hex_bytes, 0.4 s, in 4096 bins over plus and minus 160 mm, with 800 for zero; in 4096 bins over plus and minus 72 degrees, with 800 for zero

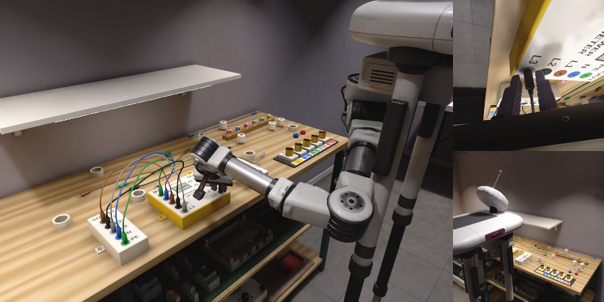R -22 541 860, 14 82 56, -97 0 24, 21. Base. Camera 611, 0 43 90, 100 0 0

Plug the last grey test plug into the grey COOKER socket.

802802767800800800D2C800800800
